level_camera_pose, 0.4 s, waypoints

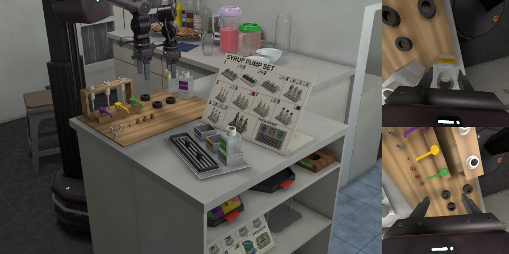R -209 615 1816, 0 100 0, -41 0 91, 80. L -101 688 2030, 0 100 0, -34 0 94, 55. Base. Camera 783, -1 43 90, 100 1 0
R448654704500600500459500591080 L475672758500600500466500594055 B500500500

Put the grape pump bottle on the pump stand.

L475662759500600500458500591045
